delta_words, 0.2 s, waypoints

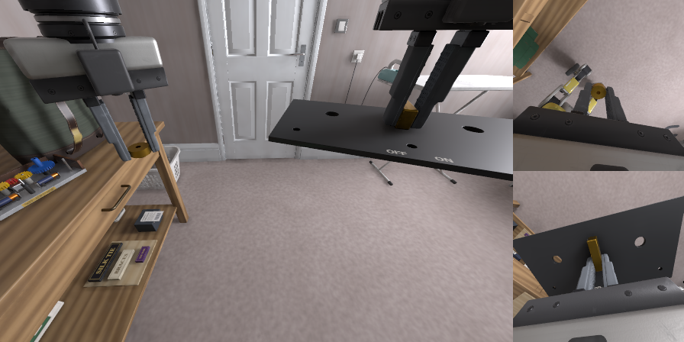R 164 74 197, 1 100 0, 94 -1 -34, 14. L -164 127 219, -1 100 -1, 77 1 64, 26. Base. Head 0 38. Camera 1178, 0 62 79, 100 0 0

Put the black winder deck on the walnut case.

R up 1 near 1 tipaway 0 close 13 L up 1 near 1 tipaway 0 close 26 B524500500 E501500
